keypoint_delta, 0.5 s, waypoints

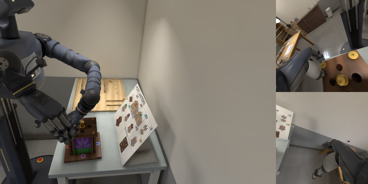R -211 400 417, 0 100 0, 96 0 -27, 96, tips 15 -12 123, 21 106 124, 4 106 125, -13 107 122, -28 104 102. L -260 646 662, 0 100 1, 89 0 45, 32, tips 15 -23 125, 23 -71 126, 6 -70 126, -10 -41 65, -21 -39 59. Base. Camera 817, 6 50 86, 99 -11 0

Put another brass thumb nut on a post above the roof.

R500500500t500500500 L503451531500501509500501492t500501500i500500500m500499500r500501501l500500500 B500500500
